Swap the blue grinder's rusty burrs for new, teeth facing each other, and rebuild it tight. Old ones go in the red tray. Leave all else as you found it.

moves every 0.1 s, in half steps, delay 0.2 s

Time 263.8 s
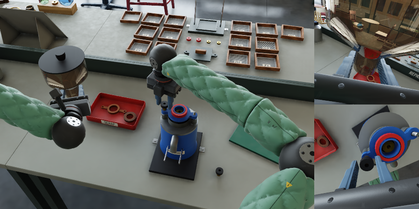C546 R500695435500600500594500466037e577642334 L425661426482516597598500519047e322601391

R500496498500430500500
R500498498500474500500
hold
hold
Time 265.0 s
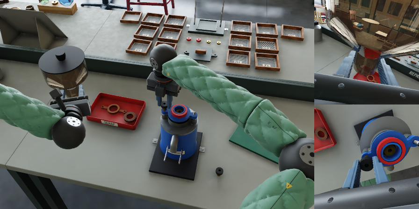C546 R500695435500600500583500444026e577641333 L425661426482516597598500519047e321601391

R500498498500614500500e487482507
R500498498500614500500
R498498499500614500500
R498498499500612500500e485482508
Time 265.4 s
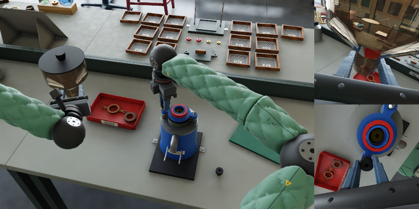C546 R500695435500600500516500401026e575636333 L425661425482516597598500519047e321601391

R498498499500612500500
R498498499500616500500
R500498498500614500500e485482508
R500498498500612500500
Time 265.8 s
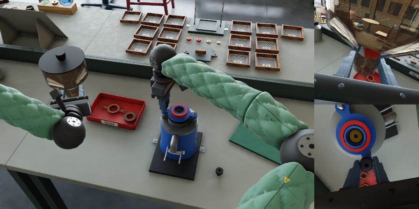C546 R500695435500600500432500427026e574631332 L425661425482516597598500519047e322601391

R500498498500614500500e483476506
R498498499500612500500
R498498500500612500500
R500498500500614500500e481478506
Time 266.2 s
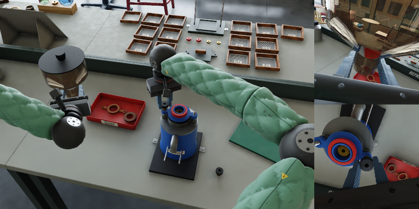C546 R500696435500600500400500497026e571624331 L425661425482516597598500519047e322601391

R500498500500616500500
R500498500500612500500
R500498500500612500500e477472505
R500498500502614500500
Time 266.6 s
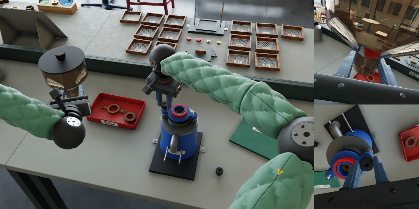C546 R500696435500600499429500571026e569618330 L425661425482516597598500519047e322601391

R500498500502614500500
R500498500500614500500
R500498498500612500500e469466507
R500498498502604500500
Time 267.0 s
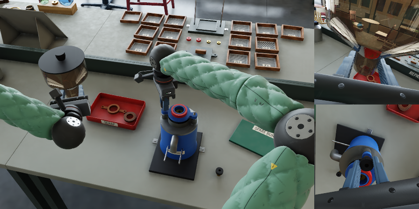C546 R500696435499600500493500600026e564611329 L425661426482516597598500519047e321601391

R501498498500568498500
R501498498500528498500
hold
hold
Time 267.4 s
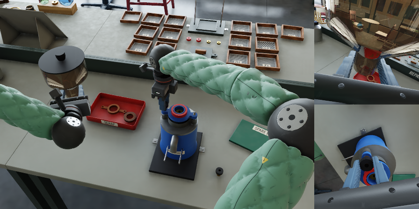C546 R500696435500600500542500591026e560604328 L424662426482516597598500519047e322601391

R501498498500494500510
R500498498500480500500
R500498498500444500500
R501496498500410500500
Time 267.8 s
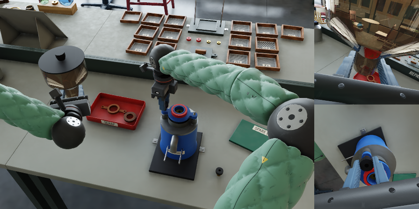C546 R500696435500600500538500593036e561605329 L424661426482516597598500519047e322601391

R501496498502388500500
R501496496502386500500e518548516
R499498496500384500500
R500498498500386500500
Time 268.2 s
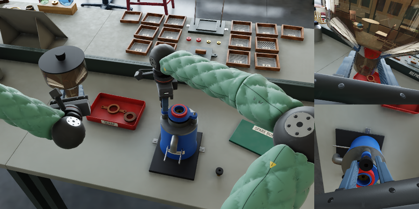C546 R500696435500600500468500595036e566613329 L425661426482516597598500519047e321601391

R500498498500386500500e514546517
R501498498500386500500
R500496498500384500500
R500498498500386500500e508540517
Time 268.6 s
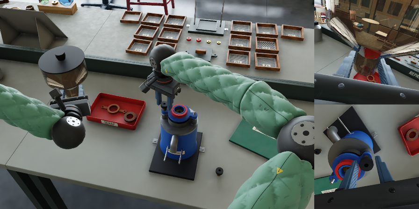C546 R500696435500600500405500532036e570620330 L425661426482516597598500519047e321601391

R500496498500386500500
R499498496500386500500
R499498496500384500500e506540515
R500498498500384502500
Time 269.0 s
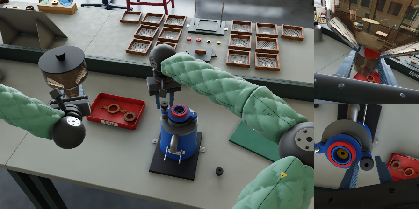C546 R500696435500600500412500453036e572627332 L425661426482516597598500519047e322601391

R500496498500386502500e503534514
R501498498500386500500
R500496498500384500500
R500498498500386500500e500532516
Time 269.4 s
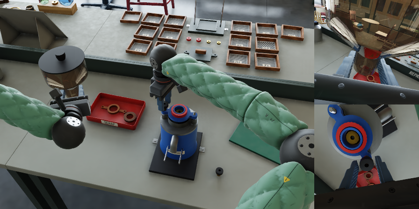C546 R500696435500600500473500404036e574633332 L425661426482516597598500519047e321601391

R500498498500384500500
R500496498500386500500
R499498496500388500500e497528515
R500498498500388500500
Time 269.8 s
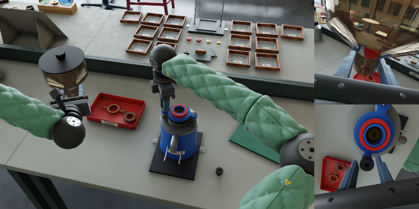C546 R500696435500600500552500415036e576638333 L425661426482516597598500519047e322601391

R500496498500386500500
R500498498500384500500e499530513
R500496498500386500500
R500498498500392500500
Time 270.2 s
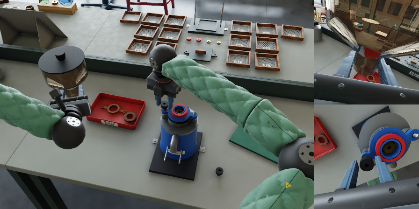C546 R500696435500600500598500479036e577642334 L425661426482516597598500519047e321601391

R500498498500432500500
R500496498500472500500
R499496496
hold
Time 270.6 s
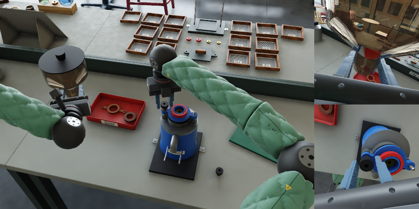C546 R500696435500600500598500520036e577645335 L425661426482516597598500519047e321601391

R500498498500502500463
R500496498500506500500
R500496498500518500500e492496508
R500496498500554500500
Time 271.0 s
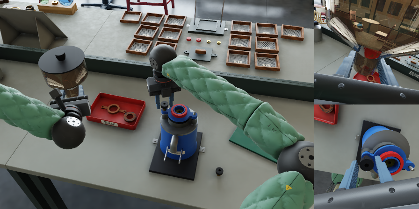C546 R500696435500600500598500519030e577645335 L425661426482516597598500519047e321601391

R500498498500590500500
R500498498502610500500e491488506
R500498498502614500500
R500498498500614500500
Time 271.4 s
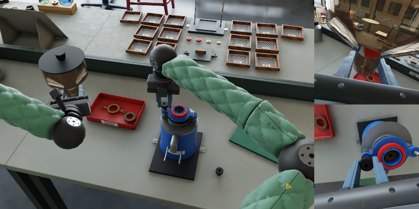C546 R500696435500600500594500465026e577642334 L425661426482516597598500519047e321601391

R500498498500616500500e489486507
R500498498500614500500
R500498498500616500500
R500498498500614500500e487484507
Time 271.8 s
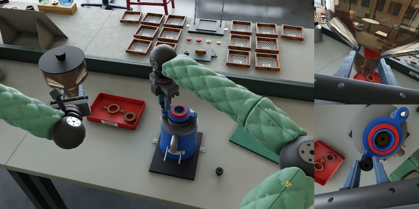C546 R500696435500600500529500404026e576638333 L425661425482516597598500519047e322600391

R500498498500614500500
R500498498500614500500
R500498498500616500500e485478506
R500498498500614500500
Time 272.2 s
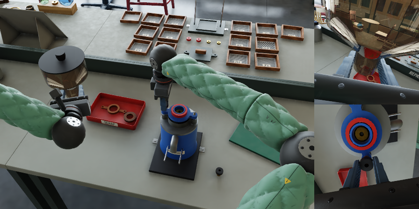C546 R500696435500600500459500409026e575633332 L425661426482516597598500519047e322601391

R500498498500616500500
R500498498500616500500e483482508
R500498498500616500500
R500498498500616500500
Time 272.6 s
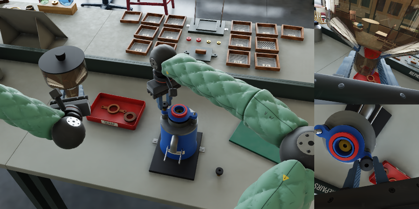C546 R500696435500600500406500466026e573627331 L425661426482516597598500519047e322601391

R500498498500614500500e481478508
R500498498500614500500
R500498498500612500500e477472507
R500498498500616500500
